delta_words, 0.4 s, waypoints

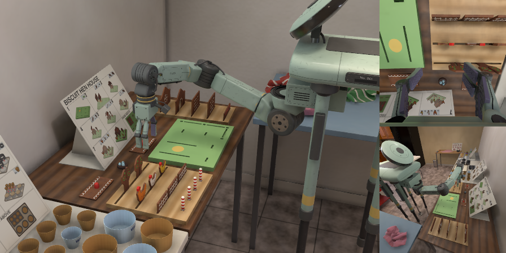R -144 783 1463, 1 100 0, -33 0 -95, 88. Base. Camera 926, 0 45 89, 100 -1 0

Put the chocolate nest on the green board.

R left 101 down 78 away 38 tipleft 1 close 32 B500500500
